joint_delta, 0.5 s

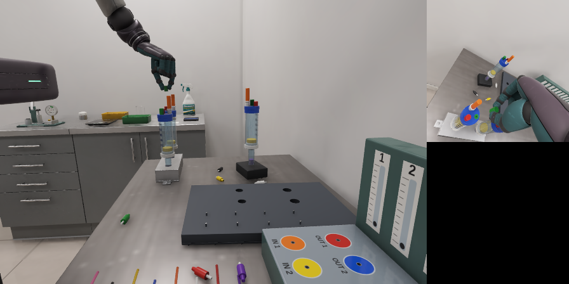R joints -68 33 10 104 -62 52 120, 292 435 284, 6 0 -100, 100 -1 6, 0, tips 15 36 124, 16 57 125, 7 45 63, -10 43 56, -22 42 51. Torso joints 882. Base. Camera 594 -337 290, -19 95 -23, 98 19 -3

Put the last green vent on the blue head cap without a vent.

R494517497495489491515499t502515495i503486495m500500500r500500500l500500500
